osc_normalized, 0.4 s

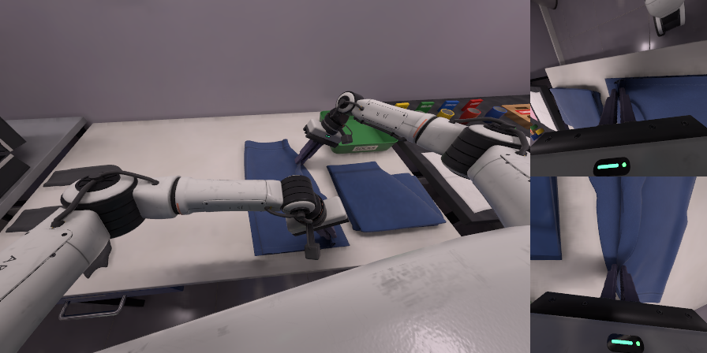R 569 -276 849, 7 43 -90, 16 89 44, 9. L 271 -246 860, -8 -49 -87, 15 85 -50, 7. Base. Head -15 52. Camera 143 -19 1360, 59 -16 -79, -26 -97 0

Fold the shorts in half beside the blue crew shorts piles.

[-0.025, -0.070, -0.011, -0.044, 0.011, 0.000, 0.61, -0.022, -0.055, -0.033, -0.047, 0.012, 0.000, 0.44, 0.000, 0.000, 0.000, 0.000, 0.000]
